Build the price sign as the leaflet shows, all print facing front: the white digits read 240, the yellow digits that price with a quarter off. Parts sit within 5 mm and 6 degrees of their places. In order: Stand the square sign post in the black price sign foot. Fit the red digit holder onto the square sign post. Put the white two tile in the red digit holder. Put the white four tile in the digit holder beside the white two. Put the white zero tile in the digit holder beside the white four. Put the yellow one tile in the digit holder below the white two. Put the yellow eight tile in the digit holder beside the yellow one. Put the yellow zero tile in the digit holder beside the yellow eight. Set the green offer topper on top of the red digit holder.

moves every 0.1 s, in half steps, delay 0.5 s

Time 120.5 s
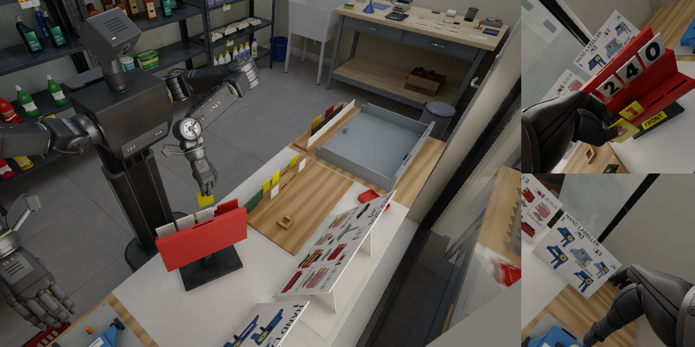C545 R410632305500600500578500437081t513490603i518589604m503590605r489590602l476588586e336597369 L457672401500600503447497585000t513468604i520456605m506455605r492465547l482465543e488613484

L496538500473502488500
L500536504482502493500
L500534504
L499528503
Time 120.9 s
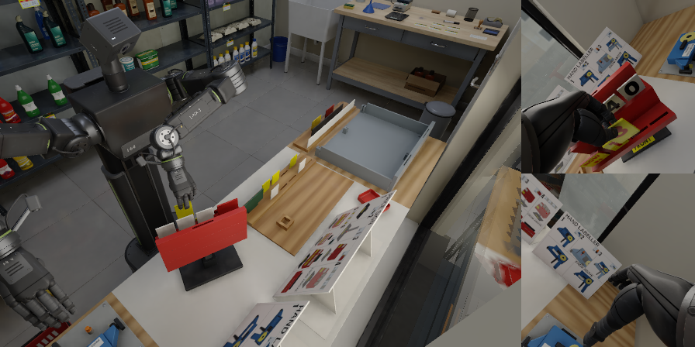C545 R410632305500600500578500437081t513490603i518589604m503590605r489590602l476588586e337597369 L445669386501600500450501587000t513468604i520456605m506455605r492465547l482465543e478610469

hold
hold
hold
hold
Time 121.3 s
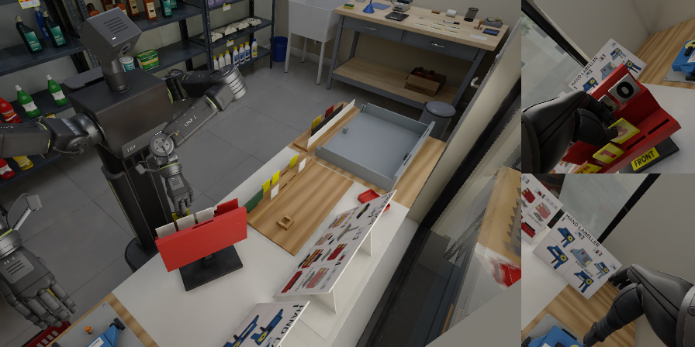C545 R411632305500600500578500437081t513490603i518589604m503590605r489590602l476588586e337597369 L444675384507599486451516586000t513468604i520456605m506455605r492465547l482465543e477613466

hold
hold
L502498504
L502498505
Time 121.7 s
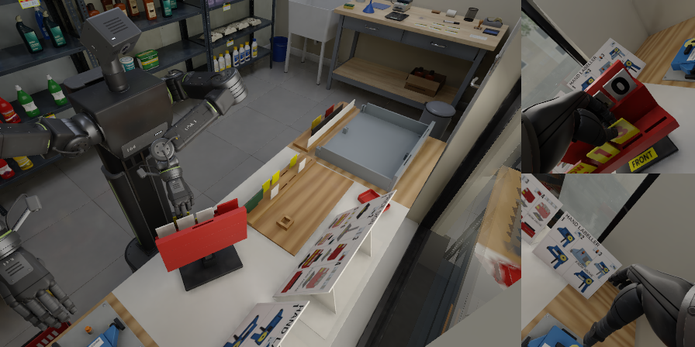C545 R410632305500600500578500437081t513490603i518589604m503590605r489590602l476588586e337597369 L444678384507599485452516586000t513468604i520456605m506455605r492465547l482465543e478615465

hold
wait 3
L499504507500496500500
L500506509500492500500
L500508509
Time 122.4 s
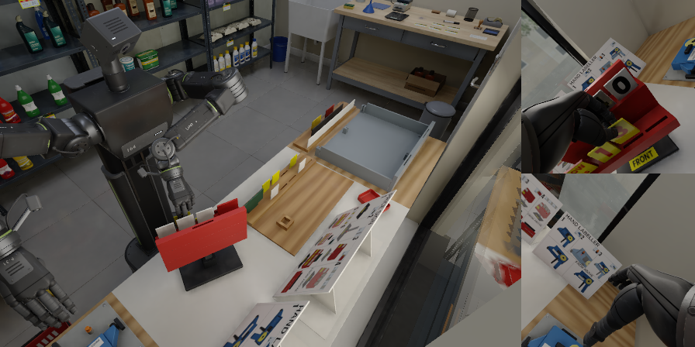C545 R410632305500600500578500437081t513490603i518589604m503590605r489590602l476588586e337597369 L444678385507599485452516586000t513468604i520456605m506455605r492465547l482465543e478615466

L499506507t502491497m499504498r499499499
hold
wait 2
L499500503
hold
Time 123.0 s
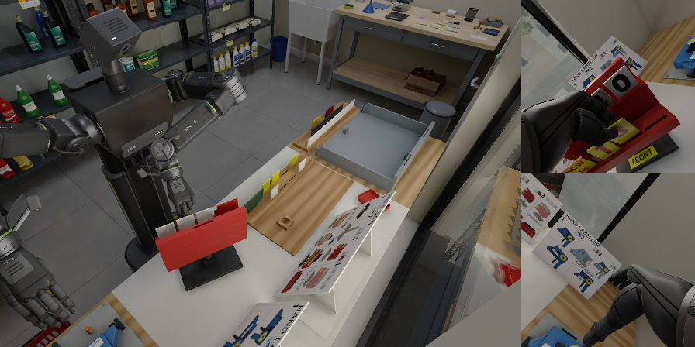C545 R410632305500600500578500437081t513490603i518589604m503590605r489590602l476588586e337597369 L444679385507599485449516585000t513468604i520456605m506455605r492465547l482465543e478615465

L499502503
L499506503
L499510503
L499512503
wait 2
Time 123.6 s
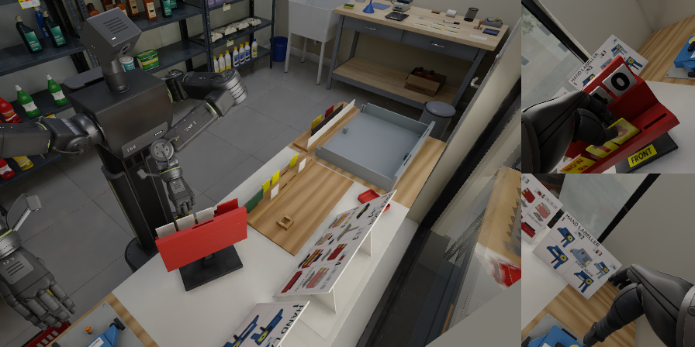C545 R410632305500600500578500437081t513490603i518589604m503590605r489590602l476588586e337597369 L444680386507599485449516584000t513468604i520456605m505455605r491464547l482465543e478616465

hold
L500500504
hold
hold
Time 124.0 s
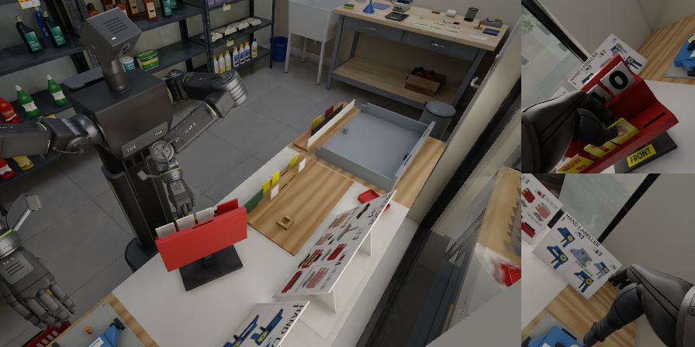C545 R410632305500600500578500437081t513490603i518589604m503590605r489590602l476588586e337597369 L444681385507599485449516584000t513468604i520456605m505455605r491464547l482465543e478617465

hold
L504506500493502499500
L505512498490502498500e502508499
L507518497488502499500
L505518498490502498500
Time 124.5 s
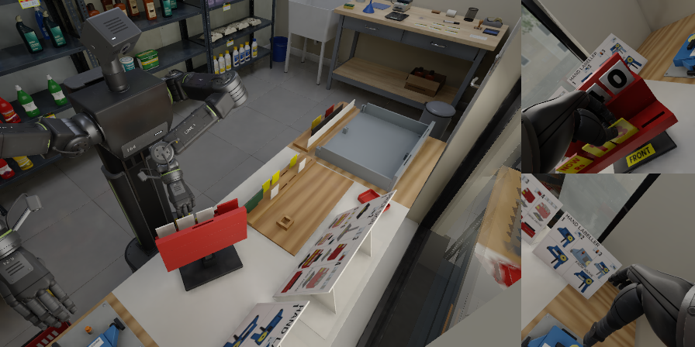C545 R410632305500600500578500437081t513490603i518589604m503590605r489590602l476588586e337597369 L444682386507599485449516584000t513468604i520456605m505455605r491464547l482465543e478617464

hold
L501506502
hold
hold
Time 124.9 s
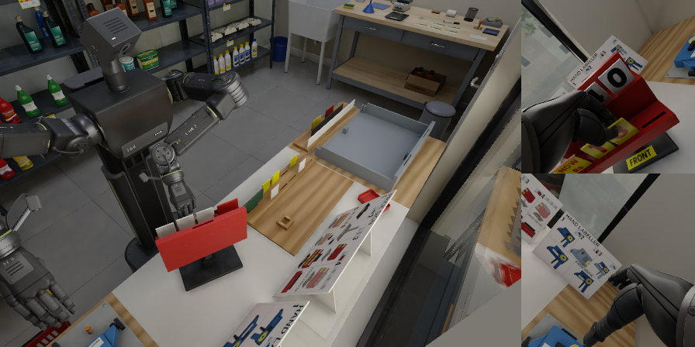C545 R410632305500600500578500437081t513490603i518589604m503590605r489590602l476588586e337597369 L445683385508598482449519584000t513468604i521456605m505455605r491464547l482465543e479618465

L500500504t501494499i499504499m500503499
L498498505t500498500i500501500m500501500
L498486505506500504500t500501500i500499500m500499500
L499472507514500507500t500501499
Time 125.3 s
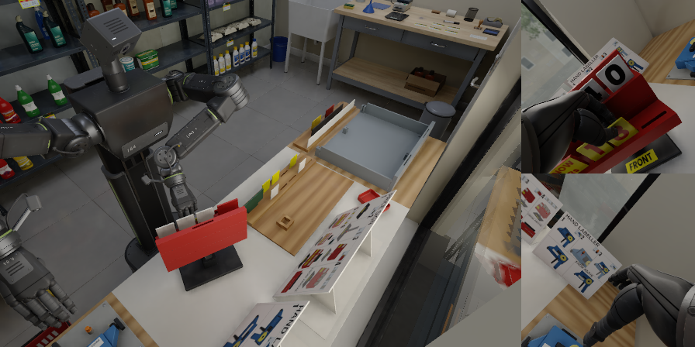C545 R410632305500600500578500437081t513490603i518589604m503590605r489590602l476588586e337597369 L445685384509597479450523584000t513468604i521456606m505455605r491464547l482465543e479620464

L501454506525500511500t500502499i500498499m500498499
L501444506531500515500t500503500i500498500m500498500
L501438506536500517500t500504500i500496500m500496500
L508442514539500518500t500503500i500495500r500501502l500501502e492470508
L533466540528496514500i499496500m500497500r500501503e513478529
L561494569514492507500r500502506l501502505e538488560
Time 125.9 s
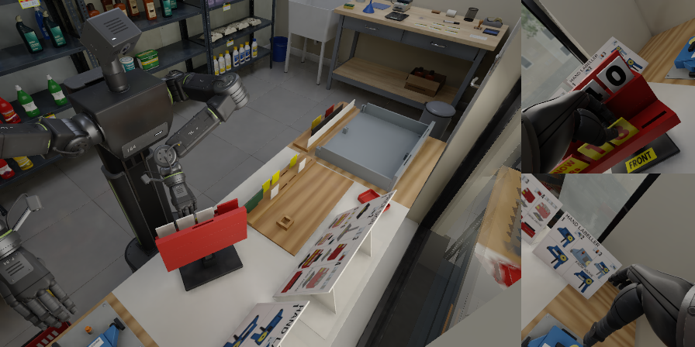C545 R410632305500600500578500437081t513490603i518589604m503590605r489590602l476588586e337597369 L445684385507598482450519584003t513469604i521454606m505453606r491464547l482465543e479618465

L583520592503488501500t500500501r500500504l500500503e557502584
L594534603499486498500r500500502l500500503e560512596
L597540606498486496500r500500502e558518601
L596542604498486496500e552522606
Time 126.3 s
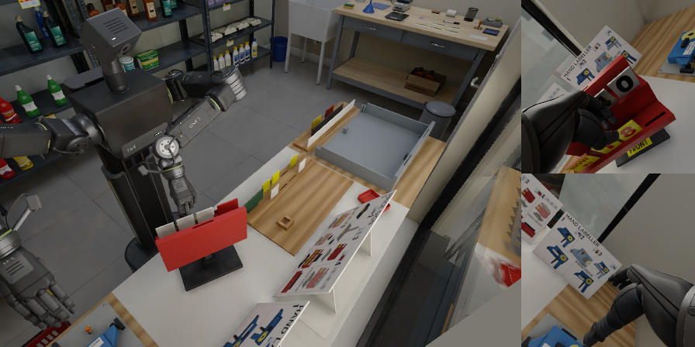C545 R410632305500600500578500437081t513490603i518589604m503590605r489590602l476588586e337597369 L445675386498600501449499586010t513473604i521451606m505450605r491464547l482465543e478613467

L596542604498486496500l501500501e547526610
L595542605498486496500r500500502e540532616
L595542606499486498500e531530620
L597542606499486498500l500501501
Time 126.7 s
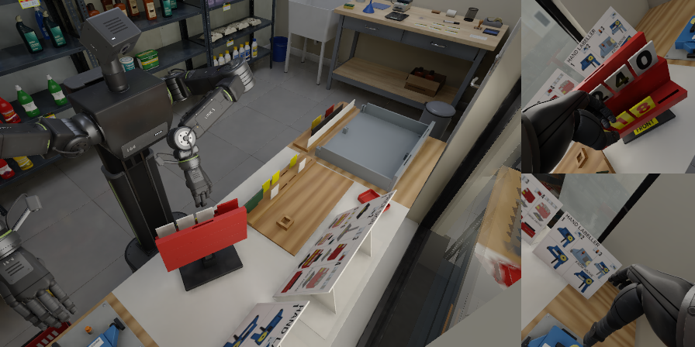C545 R410632305500600500578500437081t513490603i518589604m503590605r489590602l476588586e337597369 L456676399495600506444493583012t513473605i520448606m505448605r491465552l481466548e485612479

L597540606499486498500
L596540604499486498500
L596540604498486496500e497540617
L596540604498486496500e488538617
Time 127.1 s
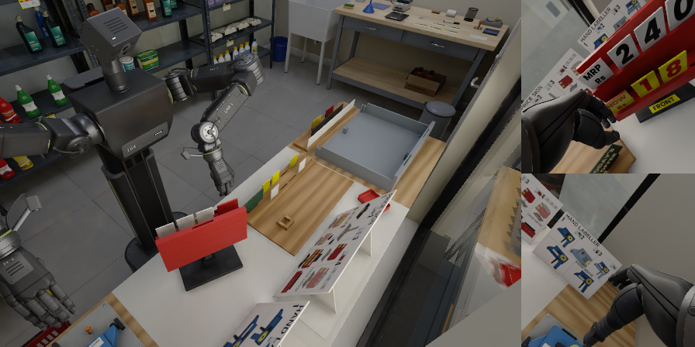C545 R410632305500600500578500438081t513490603i518589604m503590605r489590602l476588586e336597369 L472683415497600504438495578012t513473605i520448606m505448605r491466554l482466549e493616497

L596540604498488496500e481550616
L596540604498488496500e474556610
L595540605498486496500
L593538601498486496500
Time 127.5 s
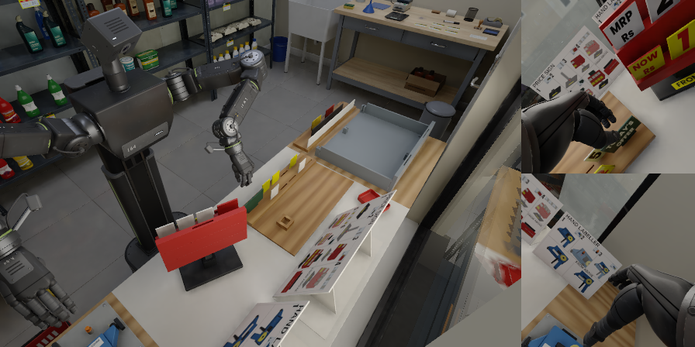C545 R410632305500600500578500438081t513490603i518589604m503590605r489590602l476588586e337597369 L488690432497600503432496573012t513473605i520448606m505448605r491466555l482467550e496622518

L578534588499488498500
L563530568499490498500
L539530544
L519528522
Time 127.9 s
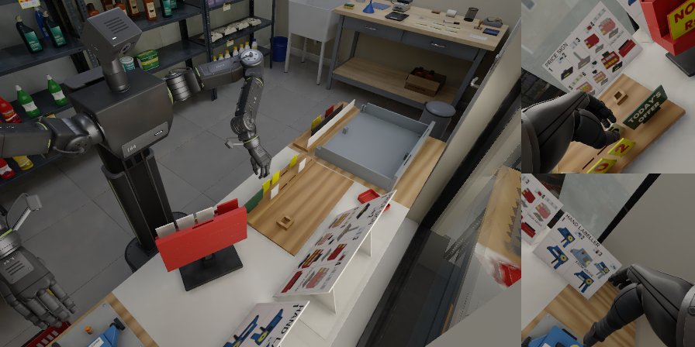C545 R410632305500600500578500437081t513490603i518589604m503590605r489590602l476588586e337597369 L504697449498600501427498568012t513473605i520448606m505448605r491466555l482467550e493630538

L507520510
hold
hold
hold
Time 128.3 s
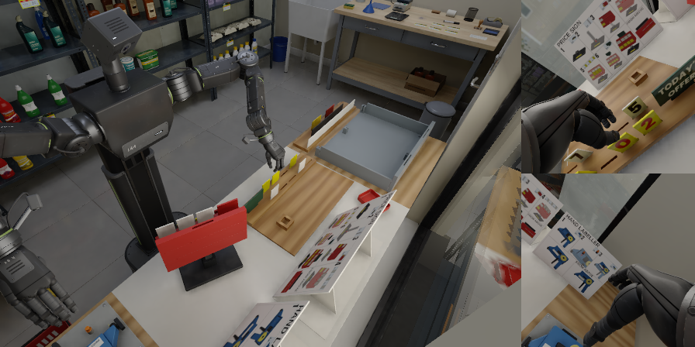C545 R411632306500600500578500437081t513490603i518589604m503590605r489590602l476588586e337597369 L518703464499600500422499563012t513473605i520448606m505448605r491466555l482467550e488636551

hold
hold
L497498499
hold
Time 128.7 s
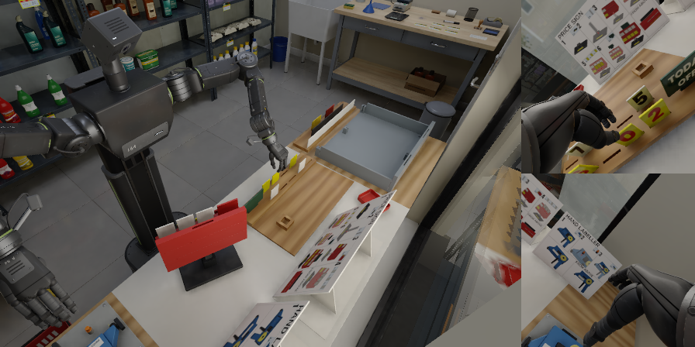C545 R411632305500600500578500437081t513490603i518589604m503590605r489590602l476588586e337597369 L521706467500600500421500562012t513473605i520448606m505448605r491466555l482467550e487638552

hold
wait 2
L498516501499502498500t500502500i500498500m500498500
L500532500499504498500
L498544501
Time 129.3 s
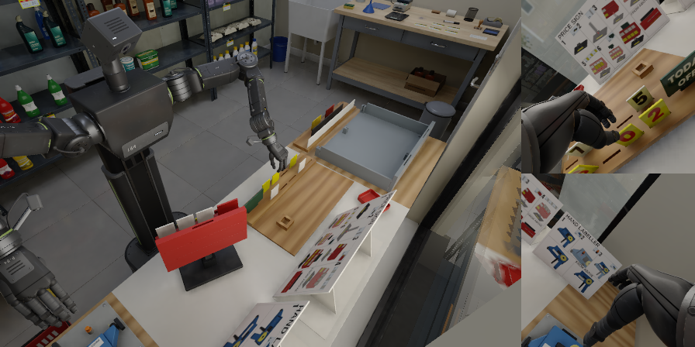C545 R411632305500600500578500437081t513490603i518589604m503590605r489590602l476588586e337597369 L521706467500600500421500562012t513473605i520448606m505448605r491466555l482467550e487638552

L500542500500504500500
L499530503
hold
hold
hold
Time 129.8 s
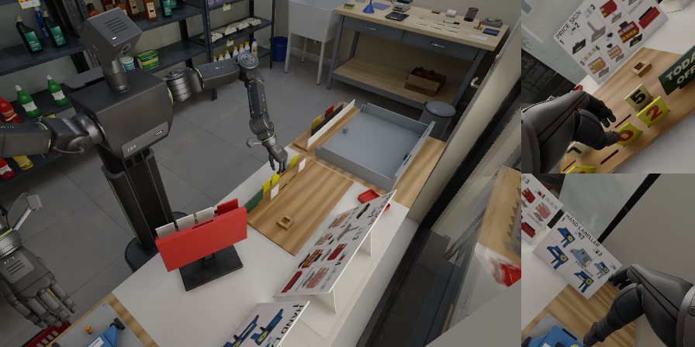C545 R410632305500600500578500437081t513490603i518589604m503590605r489590602l476588586e337597369 L521710467500600500422500563015t512474605i520447606m505447605r491466555l482467550e488638551

hold
hold
Lt500493500i500506500m500505500
hold
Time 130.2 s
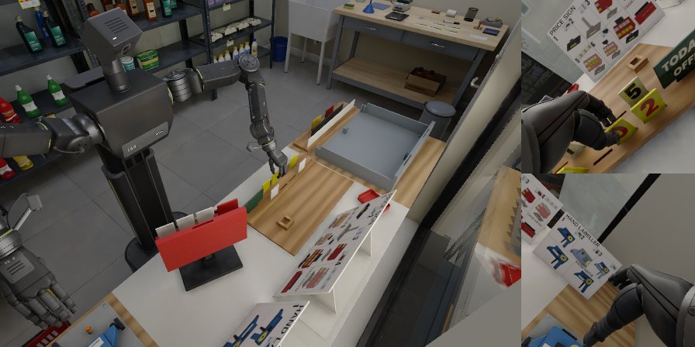C545 R411632305500600500578500437081t513490603i518589604m503590605r489590602l476588586e337597369 L521714467500600500423500564016t512475605i520446606m505446605r491466555l482467550e489640550

Lt500493500i500506500m500506500
Lt500494500i500507500m500506500
Lt500494500i500506500m500506500
Lt500497499
L498500501t501493497i499504498m500502498
Lt501487495i498505497m500503497r500500497l501500498
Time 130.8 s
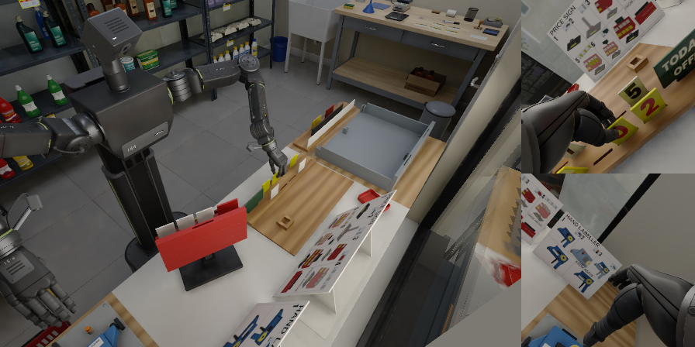C545 R411632305500600500578500437081t513490603i518589604m503590605r489590602l476588586e337597369 L521714467500600500423500564006t512469605i520451606m505450606r491466555l482467550e489640550

L498490501
L498468501t501489496
L488452499i499506498r500500498l501500498
L470444496502502504500
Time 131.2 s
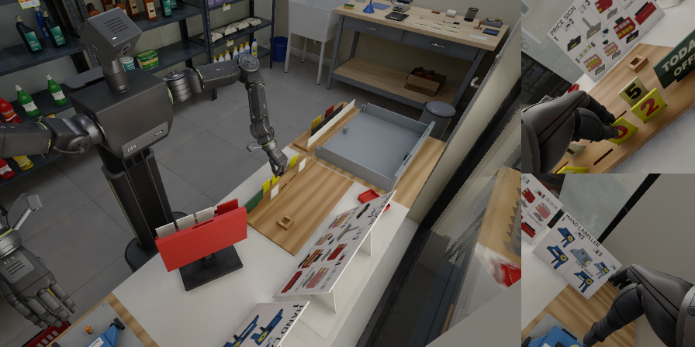C545 R410632305500600500578500437081t513490603i518589604m503590605r489590602l476588586e337597369 L521714467500600500423500564001t512469606i521455606m505455606r491466555l482467550e489640550

L438450488507506510500
L404458481511510515500m499505498r500500498l500500498
L380466472515512519500
L366468465516512521500
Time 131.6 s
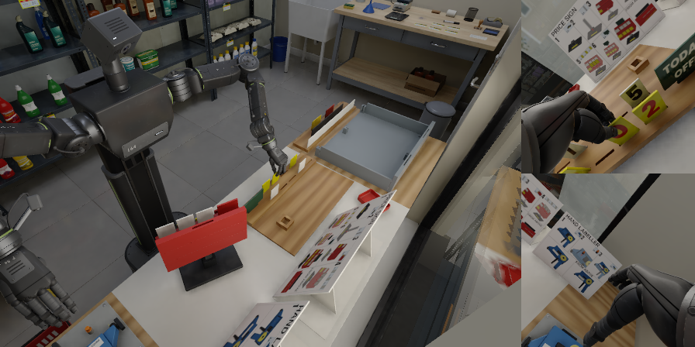C545 R411632305500600500578500437081t513490603i518589604m503590605r489590602l476588586e337597369 L521712467500600500423500564000t512466605i520454606m506454605r491466553l482467548e488639550

L366466455516512521500t502490497r500499498l500499498
L369464442515512519500e536460409
L379460429508512512500e535456392
L386456417497512499500e531454383
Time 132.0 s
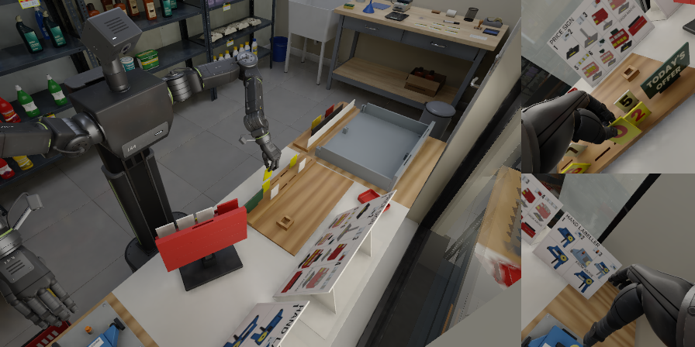C545 R411632305500600500578500437081t513490603i518589604m503590605r489590602l476588586e337597369 L510704464495600504425494566000t512466605i521455606m505454605r492466551l482467546e487638551

L393454407488512488500r500499499l500499499
L399452400483510481500
L407452395480510480500e498438348
L414450390480510480500e478416341
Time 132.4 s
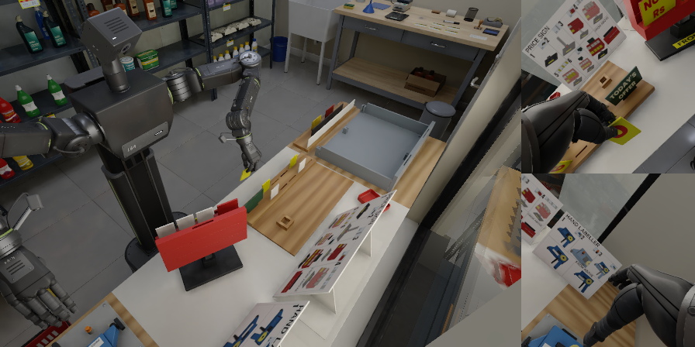C545 R411632305500600500578500437081t513490603i518589604m503590605r489590602l476588586e337597369 L489698456485598513431480570000t512467605i521455606m505454605r492465549l482466544e492634543

L418450390480510480500e453402341
L420450389480510480500e438406350
L420452389481510482500e423412361
L420452389485510487500e418432375
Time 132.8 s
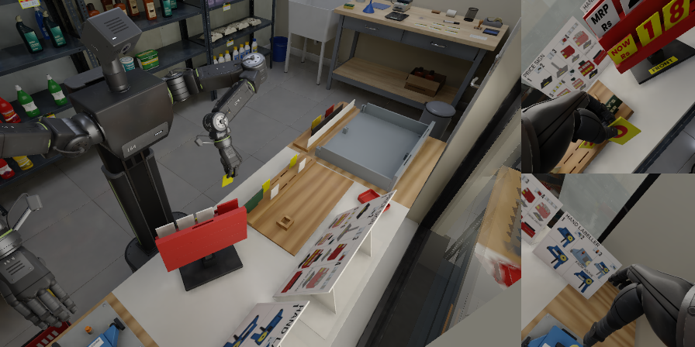C545 R410632305500600500578500437081t513490603i518589604m503590605r489590602l476588586e337597369 L472691440492599508434489575000t512467605i521455606m505454605r492465548l482465543e497626522

L420452389492510492500e423456392
L422452388498510501500e432478406
L422454388505512506500e438494414
L423454385508514512500e440504419
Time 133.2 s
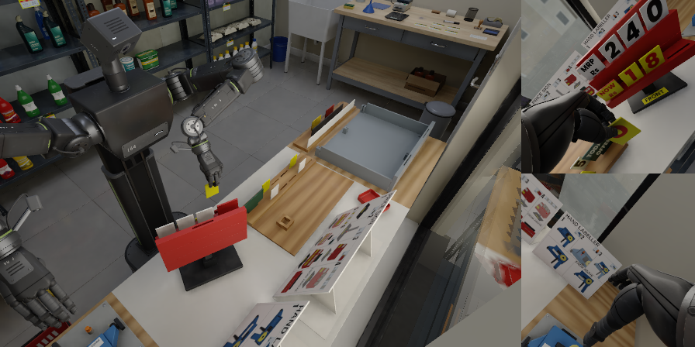C545 R410632305500600500578500437081t513490603i518589604m503590605r489590602l476588586e337597369 L459683421504600498438504579000t512467605i521455606m505454605r492464548l482465543e491612496

L424458389508514512500e449526420
L427466395505514511500e465558421
L441488417495512504500e481576432
L465516450481506496500e499576454
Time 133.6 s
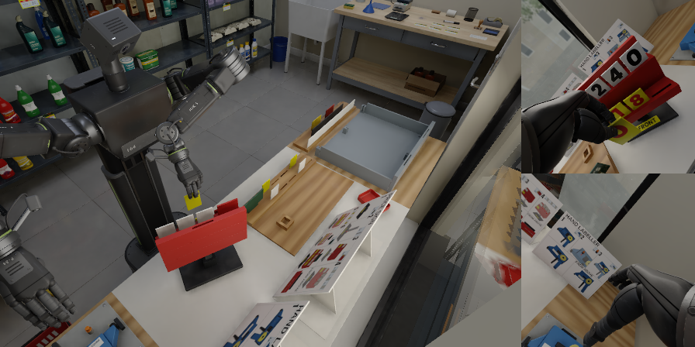C545 R410632305500600500578500437081t513490603i518589604m503590605r489590602l476588586e337597369 L447675402508600494443509582000t512467605i521455606m505454605r492464548l482465543e479603476

L486534478471502489500e511566475
L497538497471502489500e516558486
L499536503479502492500e514548492
L500534504489500496500e512546492
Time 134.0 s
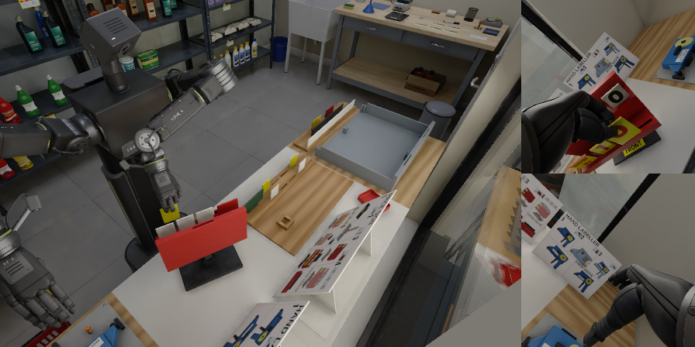C545 R410632305500600500578500437081t513490603i518589604m503590605r489590602l476588586e337597369 L434669383502600499449502586000t512467605i521455606m505454605r492464548l482465543e470605463

L499528503
L501518502
hold
hold
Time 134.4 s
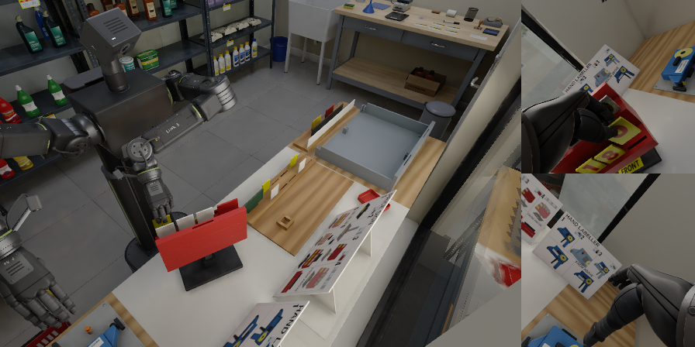C545 R410632305500600500578500437081t513490603i518589604m503590605r489590602l476588586e337597369 L431674378507599486451516586000t512467605i521455606m505454605r492464548l482465543e470616456

hold
hold
hold
hold
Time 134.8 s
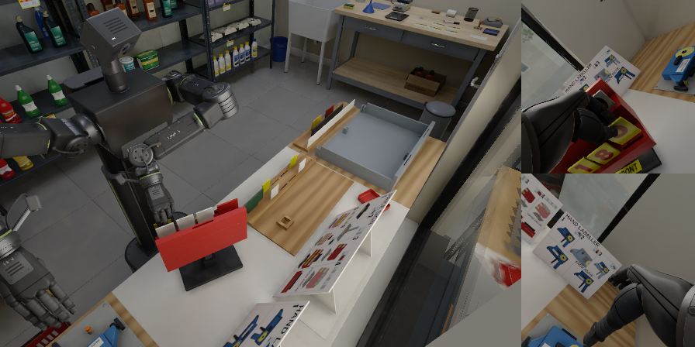C545 R410632305500600500578500437081t513490603i518589604m503590605r489590602l476588586e337597369 L431678378508598483451519585000t512467605i521455606m505454605r492464548l482465543e471622455

L500498504
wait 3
L501502506e504512500
L502504510e510522502
L502506510e509526500
L504504509e510524502
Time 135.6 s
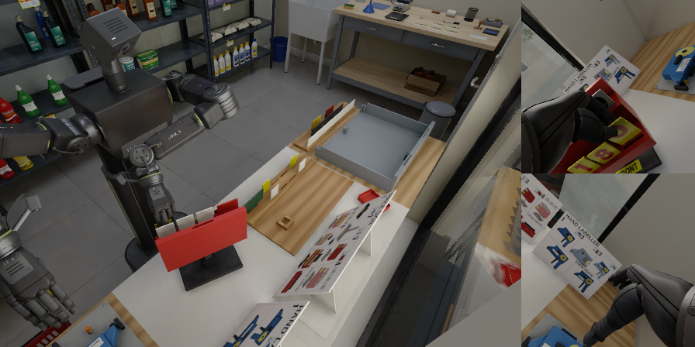C545 R410632305500600500578500437081t513490603i518589604m503590605r489590602l476588586e337597369 L431679378508598483451519585000t512467605i521455606m505454605r492464548l482465543e472622456

L502504505500498500500e504518498
Le501514497
L499502503
hold
L500500504
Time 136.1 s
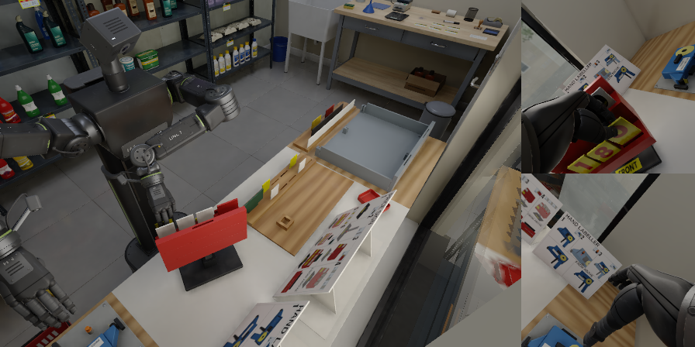C545 R410632305500600500578500437081t513490603i518589604m503590605r489590602l476588586e337597369 L432679379508598483451519585000t512467605i521455606m505454605r492464548l482465543e473625456

Lt503489496m500505497r500499499
hold
hold
L499500503
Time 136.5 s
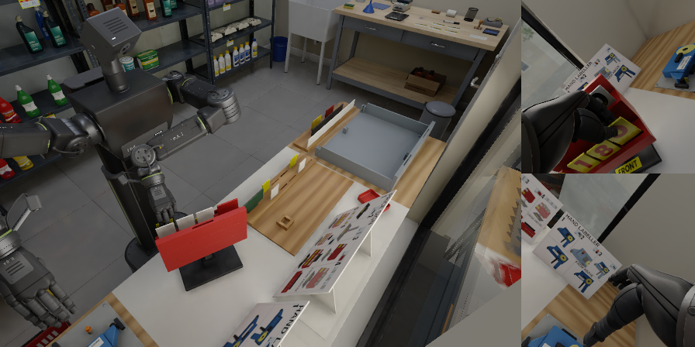C545 R410632305500600500578500437081t513490603i518589604m503590605r489590602l476588586e337597369 L432680379508598483451519585000t512467605i521455606m505454605r492464548l482465543e473627456

L499504503
L499508503
L501512502
hold
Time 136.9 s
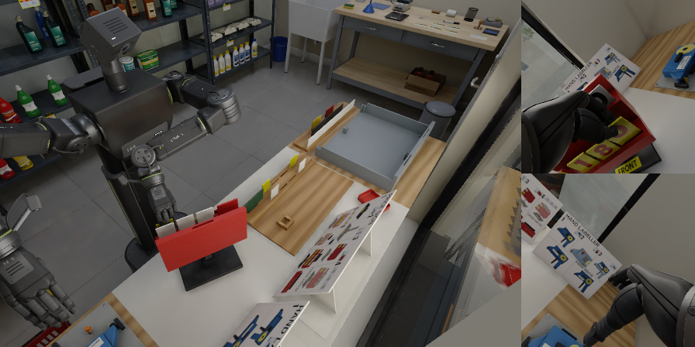C545 R410632305500600500578500437081t513490603i518589604m503590605r489590602l476588586e337597369 L432680379508598483451519585000t513467605i521455606m506454605r492464547l482465543e473627456

hold
hold
L499500503
hold
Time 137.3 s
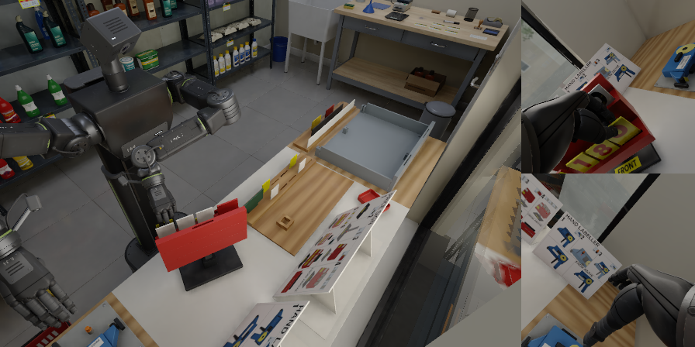C545 R410632305500600500578500437081t513490603i518589604m503590605r489590602l476588586e337597369 L432681379508598483451519585000t513467605i521455606m506454605r492464547l482465543e473628456

hold
L499494503
L500488504
L500486504
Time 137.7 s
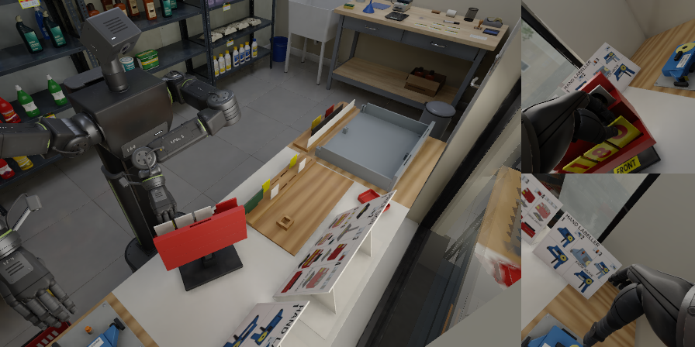C545 R410632305500600500578500437081t513490603i518589604m503590605r489590602l476588586e337597369 L432682379508598483451519585000t513466605i521454606m506454605r492464547l482465543e473628456

L500488504
hold
L499494503
hold
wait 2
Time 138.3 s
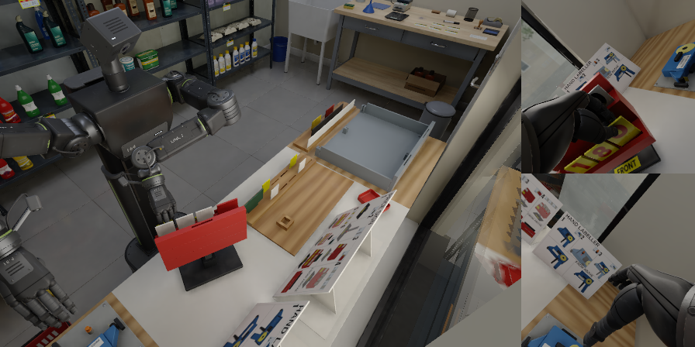C545 R410632305500600500578500437081t513490603i518589604m503590605r489590602l476588586e337597369 L432681379508598483451519585000t513466605i521454606m506454605r492464547l482465543e473628456

L499498503500506500500
L499500503499510498500
L499502503499510498500m499504499
L499506503500506500500
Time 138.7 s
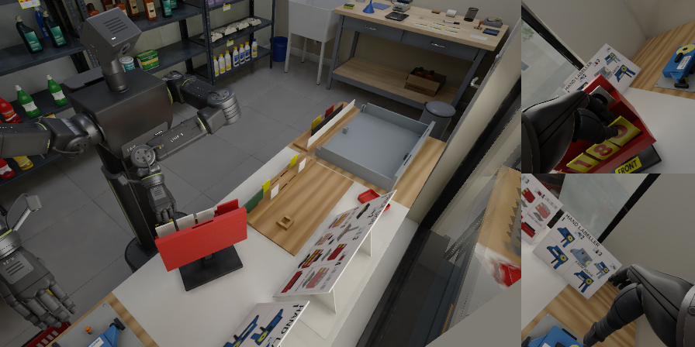C545 R410632305500600500578500437081t513490603i518589604m503590605r489590602l476588586e337597369 L432680379508598483451519585000t513466605i521454606m506454605r492464547l482465543e473627456

L499508503
L499510503
L499508503
hold
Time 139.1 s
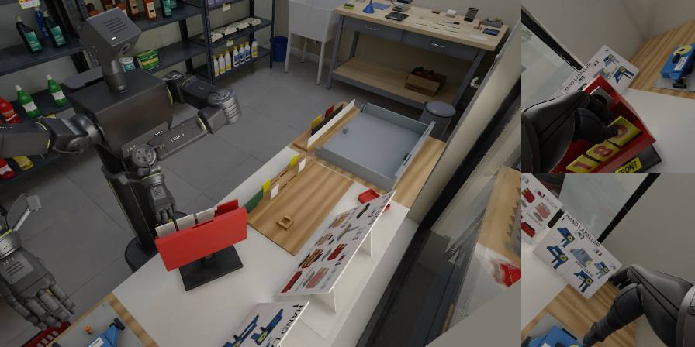C545 R410632305500600500578500437081t513490603i518589604m503590605r489590602l476588586e337597369 L432680379508598483454519586000t513466605i521454606m506454605r492464547l482465543e474627456

hold
hold
Lt501490497m500505498
hold
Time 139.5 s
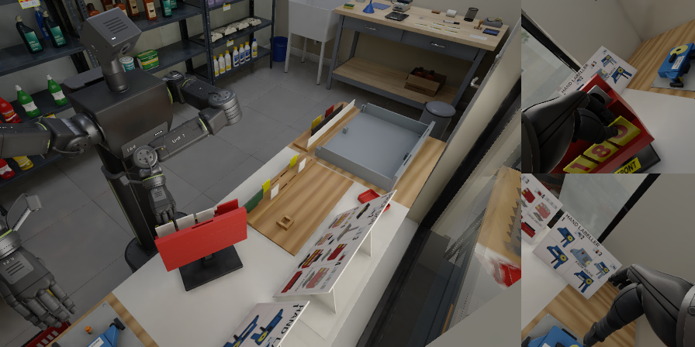C545 R410632305500600500578500437081t513490603i518589604m503590605r489590602l476588586e337597369 L431682379508598483455519587000t513466605i521454606m505454606r492464547l482465543e474628456

hold
L501508502497502497500
L503516501492502497500e504522500
L503520501492502497500e507532501
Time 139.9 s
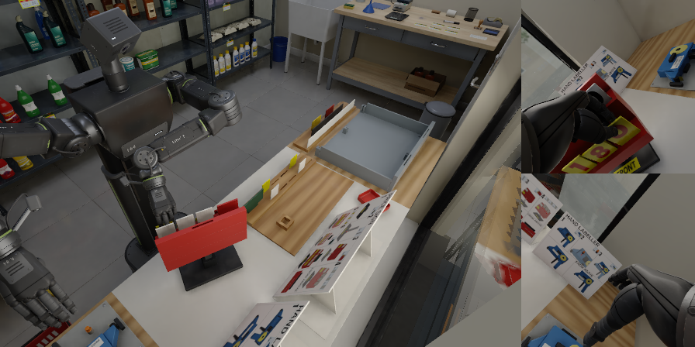C545 R410632305500600500578500437081t513490603i518589604m503590605r489590602l476588586e337597369 L431682379508598483455519587000t513466605i521454606m505454606r492464547l482465543e474629456

L503518501493502499500e507536501
L501512502e504528500
L499506503497500499500
hold
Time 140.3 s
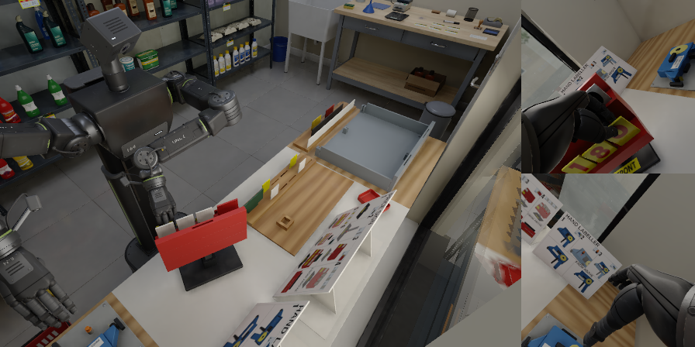C545 R410632305500600500578500437081t513490603i518589604m503590605r489590602l476588586e337597369 L432683379509598482456520587000t513467605i521455606m505454606r492464547l482465543e474629456

L499500503
hold
hold
L500498504t501493498i499504499m500503499
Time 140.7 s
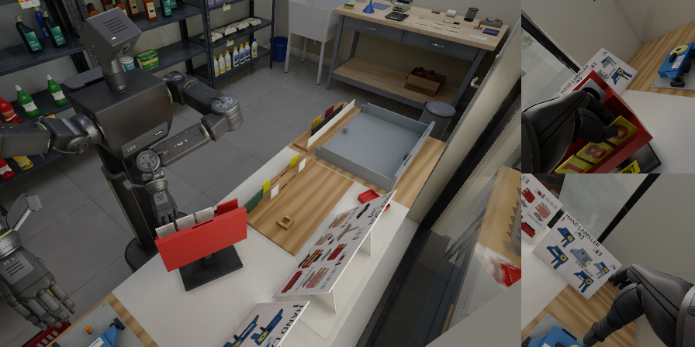C545 R410632305500600500578500437081t513490603i518589604m503590605r489590602l476588586e337597369 L432686378509597479457523587000t513467605i521454606m505454606r492464547l482465543e475634457

L500496504t500498500i500501500m500501500
L499486507506500504500t500501500i500499500m500499500
L499472507514500507500t500501500i500499500m500499500e496468502
L499456507522500510500t500502499i500498499m500498499e495454502
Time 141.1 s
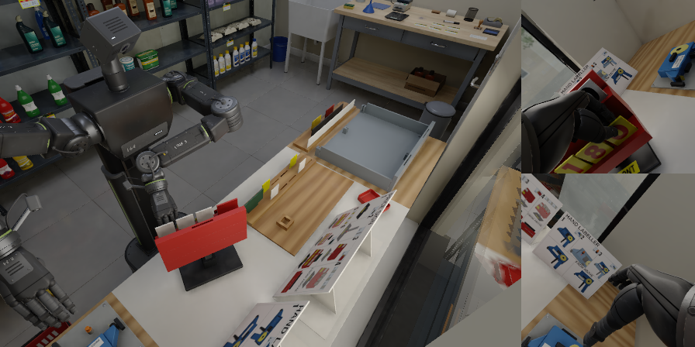C545 R410632305500600500578500437081t513490603i518589604m503590605r489590602l476588586e336597369 L432686378510597479456523587000t513467605i521454606m505454606r492464547l482465543e475635456

L499446507530500513500t500503500i500497500m500497500e490442502
L501440506536500517500t500506500i500494500m500495500r500500501l500500501e487446501
L509444511539500518500t500504500i499496500m500496500r500503503l500502504e486444502
L534466531528494514500m500498499r500501504l500501503e502436523
L564492555515488509500r500502504l501501505e521426552
